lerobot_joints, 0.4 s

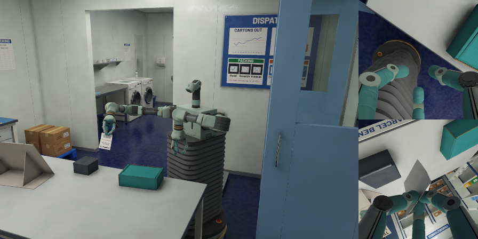R joints 87 58 -71 87 -90 70 109, 624 -270 1025, 47 61 -63, 3 71 71, 0, tips 0 -7 146, 6 5 146, -6 4 146. L joints 114 49 -97 127 -106 110 47, 374 209 980, 0 1 -100, 100 8 0, 36, tips 0 26 146, 22 -13 146, -22 -13 146. Torso joints 281. Base. Camera 1404 1405 1619, -63 -73 -26, -76 65 1
{"right_j1.pos": 86.5, "right_j2.pos": 58.2, "right_j3.pos": -71.1, "right_j4.pos": 86.8, "right_j5.pos": -90.2, "right_j6.pos": 69.7, "right_j7.pos": 108.8, "right_grip.pos": 0, "right_thumb_x.pos": 0.0, "right_thumb_y.pos": -7.2, "right_thumb_z.pos": 145.8, "right_index_x.pos": 5.6, "right_index_y.pos": 4.5, "right_index_z.pos": 145.7, "right_middle_x.pos": -5.6, "right_middle_y.pos": 4.5, "right_middle_z.pos": 146.1, "left_j1.pos": 114.2, "left_j2.pos": 49.2, "left_j3.pos": -96.9, "left_j4.pos": 127.2, "left_j5.pos": -106.0, "left_j6.pos": 109.5, "left_j7.pos": 46.5, "left_grip.pos": 25, "left_thumb_x.pos": 0.0, "left_thumb_y.pos": 26.2, "left_thumb_z.pos": 146.4, "left_index_x.pos": 21.9, "left_index_y.pos": -12.7, "left_index_z.pos": 146.4, "left_middle_x.pos": -22.4, "left_middle_y.pos": -12.7, "left_middle_z.pos": 146.5, "t1.pos": 281.0, "forward.pos": 0.0, "left.pos": 0.0, "turn_left.pos": 0.0}

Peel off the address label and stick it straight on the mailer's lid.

{"right_j1.pos": 96.6, "right_j2.pos": 58.0, "right_j3.pos": -80.3, "right_j4.pos": 97.2, "right_j5.pos": -95.0, "right_j6.pos": 94.4, "right_j7.pos": 70.2, "right_grip.pos": 0, "right_thumb_x.pos": 0.0, "right_thumb_y.pos": 2.9, "right_thumb_z.pos": 140.3, "right_index_x.pos": -6.1, "right_index_y.pos": -3.3, "right_index_z.pos": 137.6, "right_middle_x.pos": 7.1, "right_middle_y.pos": -3.4, "right_middle_z.pos": 137.8, "left_j1.pos": 114.2, "left_j2.pos": 49.1, "left_j3.pos": -96.9, "left_j4.pos": 127.2, "left_j5.pos": -106.0, "left_j6.pos": 109.5, "left_j7.pos": 46.5, "left_grip.pos": 25, "left_thumb_x.pos": 0.0, "left_thumb_y.pos": 26.2, "left_thumb_z.pos": 146.4, "left_index_x.pos": 22.2, "left_index_y.pos": -12.8, "left_index_z.pos": 146.5, "left_middle_x.pos": -22.9, "left_middle_y.pos": -12.7, "left_middle_z.pos": 146.6, "t1.pos": 281.0, "forward.pos": 0.1, "left.pos": -0.1, "turn_left.pos": 0.0}
